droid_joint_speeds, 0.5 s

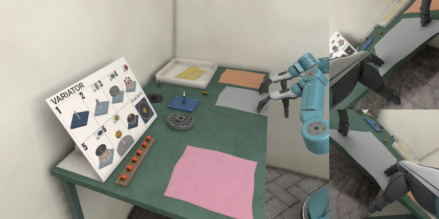R joints 70 36 -61 122 31 -91 61, 543 -112 11, 7 1 -100, 99 14 7, 96, tips 15 -12 123, 21 106 124, 4 106 125. L joints 70 25 -65 124 22 -111 78, 514 85 11, 6 1 -100, -99 -14 -6, 96, tips 15 13 123, 21 -106 124, 4 -106 125. Torso joints 160. Base. Camera 489 1132 565, 43 -75 -50, -87 -50 0

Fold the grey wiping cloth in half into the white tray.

[-0.03, 0.03, 0.00, 0.10, -0.01, -0.05, 0.04, 0.00, 0.000, 0.000, 0.000, 0.000, 0.000, 0.000, 0.001, 0.000, 0.002, -0.05, -0.03, -0.04, 0.16, -0.05, -0.15, 0.08, 0.00, 0.000, 0.000, 0.000, 0.000, 0.000, 0.000, -0.002, 0.000, -0.001, 0.000, 0.000, 0.000, 0.000]
